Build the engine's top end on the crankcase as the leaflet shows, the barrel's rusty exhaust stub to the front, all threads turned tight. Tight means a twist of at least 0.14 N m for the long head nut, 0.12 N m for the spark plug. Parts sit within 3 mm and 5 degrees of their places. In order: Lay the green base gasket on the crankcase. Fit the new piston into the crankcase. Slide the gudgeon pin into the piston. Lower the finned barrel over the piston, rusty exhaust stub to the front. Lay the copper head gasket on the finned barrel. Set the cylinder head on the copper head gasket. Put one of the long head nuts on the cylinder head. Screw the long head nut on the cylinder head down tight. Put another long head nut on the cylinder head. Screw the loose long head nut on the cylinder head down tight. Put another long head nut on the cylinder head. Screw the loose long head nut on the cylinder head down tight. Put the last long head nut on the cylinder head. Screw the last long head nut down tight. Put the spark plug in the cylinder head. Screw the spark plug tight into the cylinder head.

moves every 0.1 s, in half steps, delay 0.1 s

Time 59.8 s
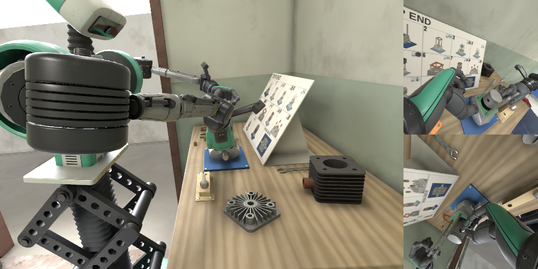C518 R513558428500507600509599493005t515536624i525556626m506556624r490541561l478540556e468511311 L520547475485547413401500517013t517473606i517433608m506456574r490460566l478461559e427504547

R499500502t501505499i499496499m500499500
Rt502507498i498495498r499501499l501501499
Rm500498499r500501498l501501498
R500500506t502505499r500501498
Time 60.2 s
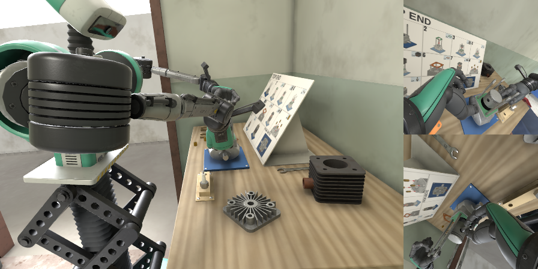C518 R513558428500507600509599493004t515537624i524555626m506556625r490541562l479540556e469510311 L520547475485547413401500517013t517473606i517433608m506456574r490460566l478461559e427504547

R500498513t501504499r500500498
R499498517t501505499m500499500
R500498521t501506498i499496499l500500499
R498500521m500498499r500501499
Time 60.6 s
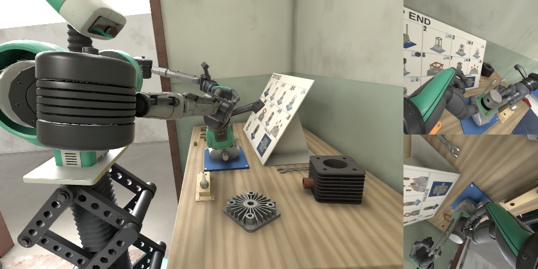C518 R513558431500507600509599493003t516537624i523554625m506557625r490541560l479540554e470510313 L520547475485547413401500517013t517473606i517433608m506456574r490460566l478461559e427504547

R498500521t500505498i500498499m500498499
R499498517t499504499
Rt499505499m500495498
Rt499508498i499497499m499492497r500500499l500501499
